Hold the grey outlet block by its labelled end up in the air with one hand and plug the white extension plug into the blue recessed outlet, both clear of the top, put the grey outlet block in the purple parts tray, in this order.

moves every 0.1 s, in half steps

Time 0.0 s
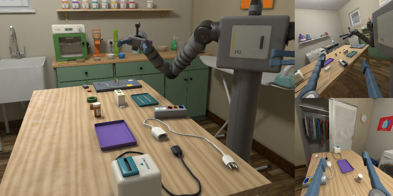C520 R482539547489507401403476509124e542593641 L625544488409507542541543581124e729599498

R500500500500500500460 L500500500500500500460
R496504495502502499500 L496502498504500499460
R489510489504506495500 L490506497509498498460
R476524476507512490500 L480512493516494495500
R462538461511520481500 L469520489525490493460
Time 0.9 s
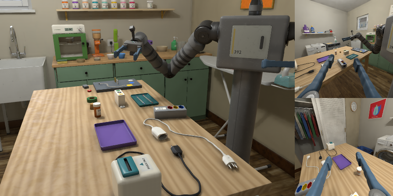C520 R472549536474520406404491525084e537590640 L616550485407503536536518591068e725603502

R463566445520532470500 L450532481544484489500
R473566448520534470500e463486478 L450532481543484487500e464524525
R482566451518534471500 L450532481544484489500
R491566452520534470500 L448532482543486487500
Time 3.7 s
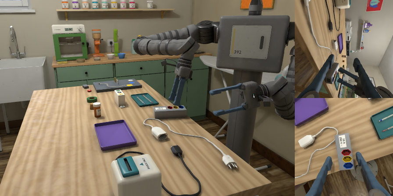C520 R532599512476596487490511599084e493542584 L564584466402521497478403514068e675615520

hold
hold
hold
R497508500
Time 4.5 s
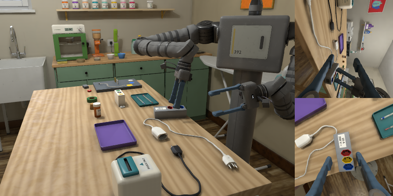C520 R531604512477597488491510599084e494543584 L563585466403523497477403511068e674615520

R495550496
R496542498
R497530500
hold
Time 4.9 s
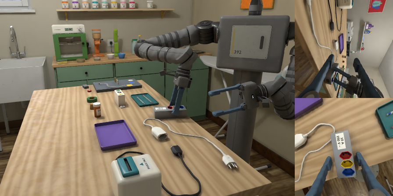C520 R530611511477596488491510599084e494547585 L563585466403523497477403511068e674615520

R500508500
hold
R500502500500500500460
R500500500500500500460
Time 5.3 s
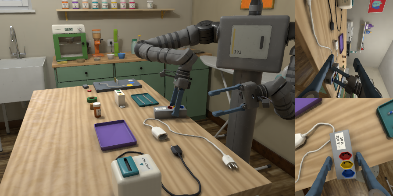C520 R530612511477596488491510599084e495547585 L563585466403523497477403511068e674615520

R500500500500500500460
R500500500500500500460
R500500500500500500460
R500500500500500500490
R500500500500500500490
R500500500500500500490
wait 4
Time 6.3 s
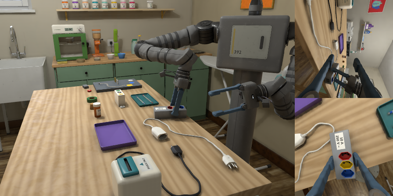C520 R530612511477596488491510599061e495547585 L563585466403523497477403511068e674615520

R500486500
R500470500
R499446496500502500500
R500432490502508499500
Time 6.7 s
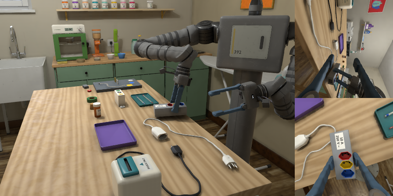C520 R530608511477596488492511599062e494545585 L563585466403523497477403511068e674615520

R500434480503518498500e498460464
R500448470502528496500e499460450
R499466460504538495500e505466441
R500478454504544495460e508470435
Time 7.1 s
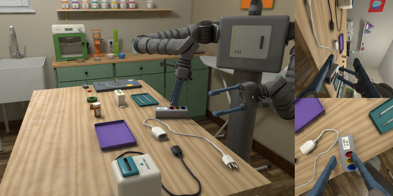C520 R530598506477597493509509599052e494539578 L563585466403523497477403511068e674615520

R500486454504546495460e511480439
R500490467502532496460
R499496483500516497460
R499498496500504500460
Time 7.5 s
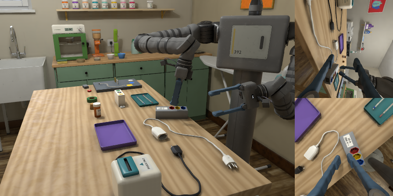C520 R530597501479598498526507596008e495537570 L563585466403523497477403511068e674615520

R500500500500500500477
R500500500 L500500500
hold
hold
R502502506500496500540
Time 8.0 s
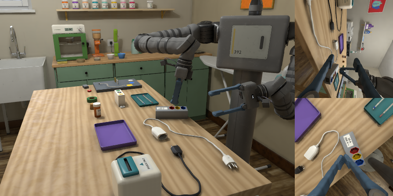C520 R530597501479598498526507596000e495537570 L563585466403523497477403511068e674615520

R504502512500492503540
R506504521500486503540
R508504527500482503540
R509506531500480503540
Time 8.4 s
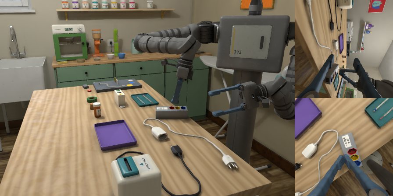C520 R531597503478597496519508598000e495536572 L563585466403523497477403511068e674615520

R508506534500480503540
R509508531501480504540
R506514528501482504540
R505528519500486503540
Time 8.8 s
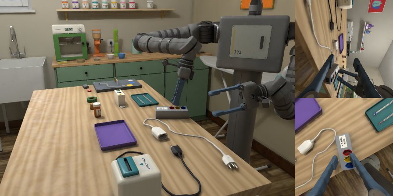C520 R532599509476597494506508599047e494536576 L563585466403523497477403511068e674615520

R501544512498492501540
R498556507500496500528
R496562501
R494554499
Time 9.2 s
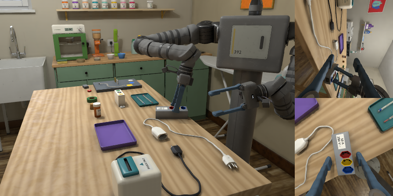C520 R532608510476597493504508600085e494540578 L563585466403523497477403511068e674615520

R497542500
R497526500
hold
hold
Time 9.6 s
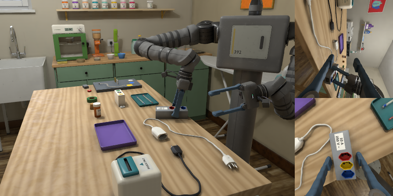C520 R532612510476597493504508600085e494543579 L563585466403523497477403511068e674615520

R500500500500500500460
R500500500500500500460
R500500500500500500460
R500500500500500500460
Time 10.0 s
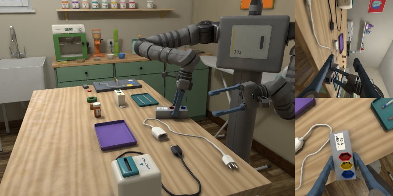C520 R532612510476597493504508600062e494543579 L563585466403523497477403511068e674615520

R500500500500500500460
R500500500500500500490
R500500500500500500490
R500500500500500500490
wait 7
R500488500
R500474500
R500450497500502500500
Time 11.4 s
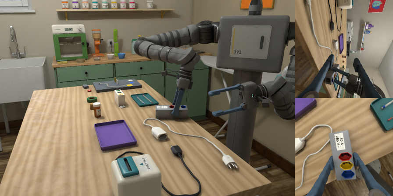C520 R532610510476597493504508600061e494543579 L563585466403523497477403511068e674615520

R500436493500506500500
R499432483502516499500
R499444473502524496500
R501460462504534495500
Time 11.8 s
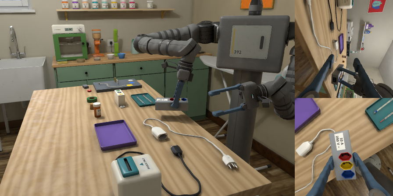C520 R532600507477597496513508599061e494538576 L563585466403523497477403511068e674615520

R500474454504542495500e512484443
R499482450504546495500e515480441
R498486448504546495500e514482443
R498486448502546493500
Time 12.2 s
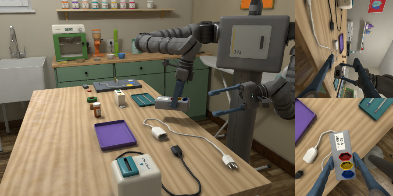C520 R531597499480598504539504592061e496535566 L563585466403523497477403511068e674615520

R498484448501546494500
R501484449501546494500e518492451
R500486447501546494500e519486450
R498486448502546493500e521486451
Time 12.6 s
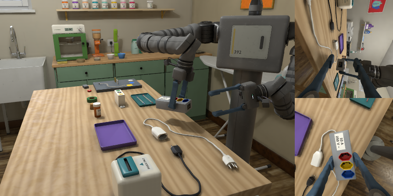C520 R531595491485598509559502580061e499534558 L563585466403523497477403511068e674615520

R498486448502546493500
R498484448502546493500
R500484447504546495500
R500486447504546495500
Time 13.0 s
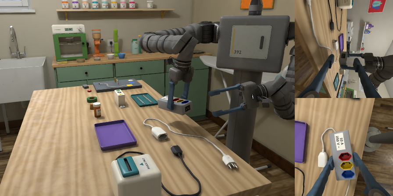C520 R531593483492599514579498562061e503533550 L563585466403523497477403511068e674615520

R501486449502546493500
R500486447501546494500
R498486448502546493500 L496500501
R500490447504546495500 L487500500
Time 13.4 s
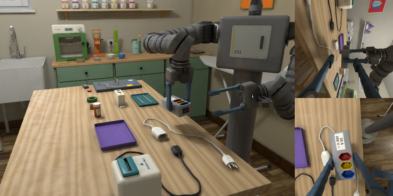C520 R531590473502599517593492535061e507534543 L563585466403523497477403511068e674615520

R500492447502546493500 L476502498
R500496447502546493500 L466502498
R500496447502546493500 L458504497
R500498447504546495500 L453504498
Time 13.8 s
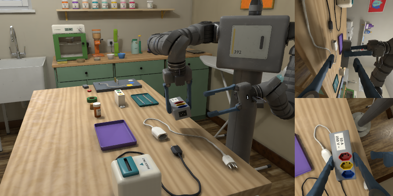C520 R531589464511598518599488508061e513534536 L557585465403523497477403511068e670614520

R500500447502546496500 L452504499e474492490
R499500450502544496500 L453502498e484492479
R499500453501542494500 L456502499e485492481
R499498463502534496500 L466502498e486494488
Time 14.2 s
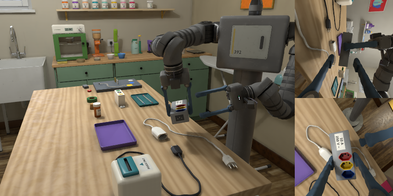C520 R531589455518597516597485483061e519535529 L549586465403523497477403511068e666612517

R499498473500524497500 L476502501e485496497
R501498484 L486502501e491498502
R500498493500506500500 Le496500501
hold
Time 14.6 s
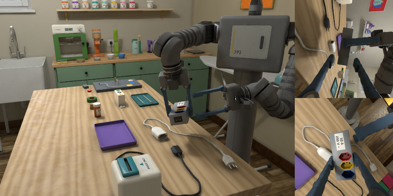C520 R530589453520597514596484475061e522535526 L546586465403523497477403511068e664612516

hold
hold
L489502499501500502500
L473506498e493496490
L452510497e485490481
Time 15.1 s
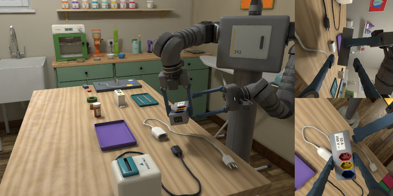C520 R530589453520597515595484475061e522535526 L545586465403522497478403511068e663611516

L436514496e476486478
L428518498e472484471
L428516498e469482473
L439514499e476484476
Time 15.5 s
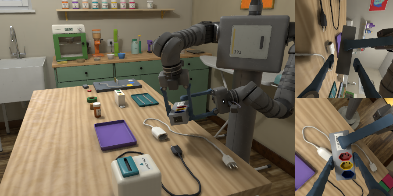C520 R530589453520597515596484475061e522535526 L534589465402522497478403511068e659609511

L454510500e481488482
L472506499e489492489
Le496498495
hold
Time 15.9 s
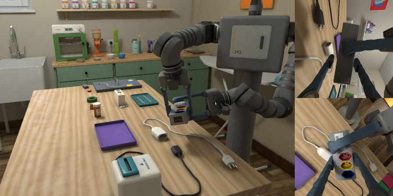C520 R530589453520597515596484475061e522535526 L528590465402522497478403511068e656607509

L500500500498500501460
L500500500498500501460
L500500500500500500460
hold
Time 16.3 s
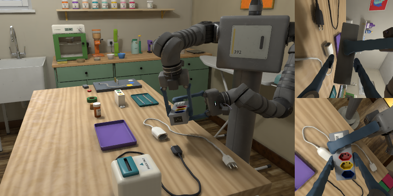C520 R530589453520597515596484475061e522535526 L527590465402521497478403511068e657607509

hold
L500498500500500500460
L500498500500500500490
L500498500500500500490
L500500500500500500490
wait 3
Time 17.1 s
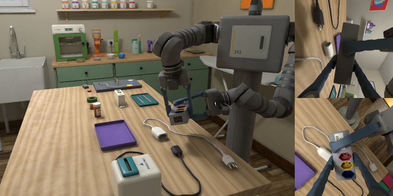C520 R530589453520597515595484475061e522534526 L527590465402522497478403511041e656607509

hold
R500500500500500500519
hold
hold
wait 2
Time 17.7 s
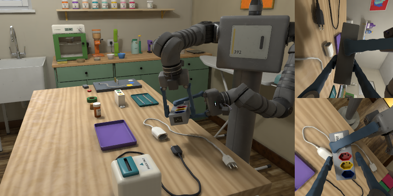C520 R530589453520597515596484475080e522534526 L527590465402522497478403511041e656607509

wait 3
R496488498
R494472495 L502498503
R495452481497498500500 L510498510501502502500
R503444468492494503476 L521500524502504503500
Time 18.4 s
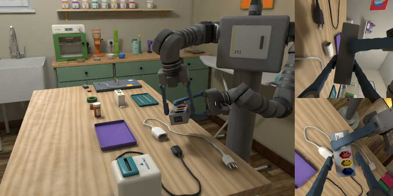C520 R530587452520597515595484475080e523532525 L528590465402522497478403511041e657607509

R523452444485490507500 L538500546505508504500
R546470429479484509500 L554500570506512505500
R567496416473480511500 L563500582508516507500
R577518413469478512500 L565500584509518505500
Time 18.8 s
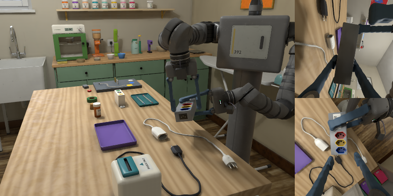C520 R536580441515599506598486484059e529528520 L536590474402519503481402508041e664611513

R582542419469476512500 L556500576509516505500
R583562428469478512500 L547498565506514505500
R586576434469478512500 L542500554505510504500
R584584438470478510500 L535498546505510504500
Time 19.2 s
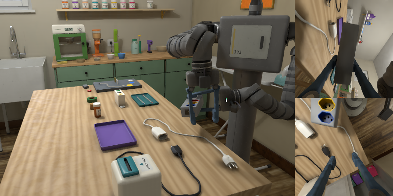C520 R549588429509599491600491500056e535536517 L544590486402516511484401506041e674614518

R580582443470480510500e535582496 L532500541505508504500
R574578448473480508500 L528500536504508502500
R559562459478484507500 L522500529502506503500
R542544470484488505500 L516500521
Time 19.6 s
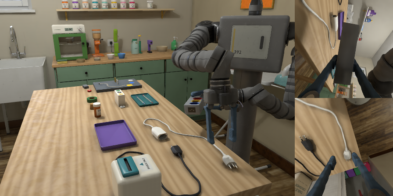C520 R562601420505597477599498512056e541548516 L549590492402514516486401504041e679615520

R525526483
L503498508500502500500
hold
hold
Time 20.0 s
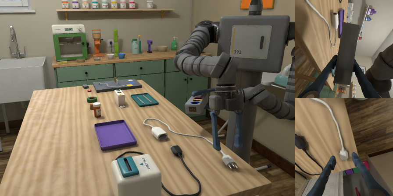C520 R565604418505596473599499515056e542551516 L550590494402514517486401503041e680616521

L500500500
hold
R500504500
R500514500
R500526500498502501500
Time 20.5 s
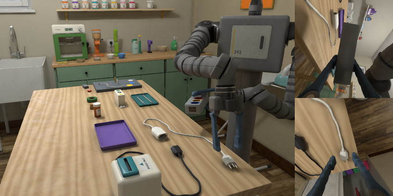C520 R565606418505596473599499515056e542551516 L550590494402514517486401503041e680616521

R500538500
R500542500
R502542499
R502534499
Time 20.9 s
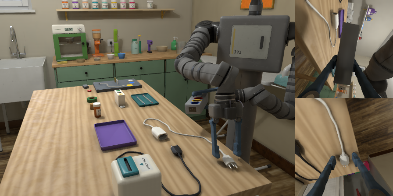C520 R565612417504596472599500514056e543555517 L550590494402514517486401503041e680616521

R502524499
R500516500
hold
hold
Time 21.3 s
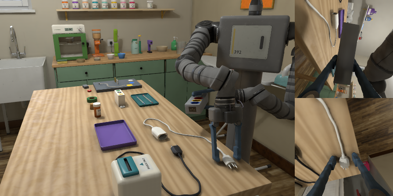C520 R565615417504596472599500514056e544557517 L550590494402514517486401503041e680616521

hold
R500500500500500500460
R500500500500500500460
R500500500500500500460
R500500500500500500460
R500500500500500500464
